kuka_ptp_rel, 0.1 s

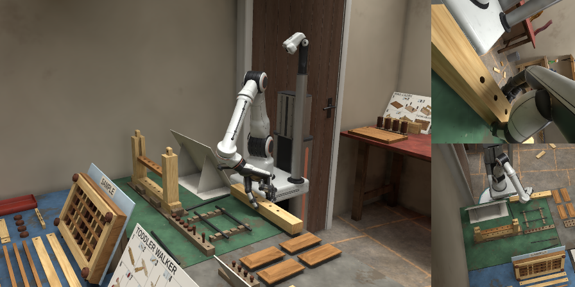R joints -28 8 129 -113 -87 23, 279 299 815, 2 47 -88, -100 5 0, 49, tips 21 31 177, 34 101 178, 10 102 178, -14 61 80, -31 60 72. Torso joints 392. Base. Camera 1351 1583 1595, -52 -81 -29, -84 54 0

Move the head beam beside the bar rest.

GRIP(34.7)
